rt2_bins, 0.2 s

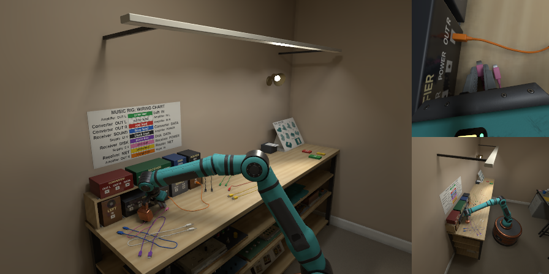R 864 172 17, 8 -51 -85, -99 -16 0, 15. Camera -100 1122 733, 55 -80 -24, -82 -57 -1

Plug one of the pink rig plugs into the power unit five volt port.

0 127 128 129 128 128 128 255
